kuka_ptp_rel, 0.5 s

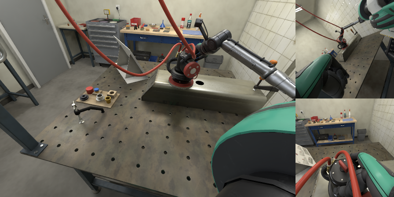R joints 4 77 12 93 54 -56 83, 539 -575 297, 59 26 -77, 42 -91 2, 77, tips 18 4 124, 21 96 124, 3 97 125, -13 93 122, -27 88 110. L joints 114 97 -101 105 -31 82 105, 346 319 338, 6 -42 -91, -9 90 -42, 0, tips 21 -44 80, 17 -47 124, 6 -44 75, -10 -40 66, -22 -38 60. Torso joints 346. Base. Head -32 38. Camera 88 -45 564, 65 -42 -64, -53 -85 2

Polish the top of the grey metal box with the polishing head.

R: PTP_REL {A1 11.01, A2 0.06, A3 -11.33, A4 -0.97, A5 -0.06, A6 -0.17, A7 0.32}
R: GRIP(62.5)
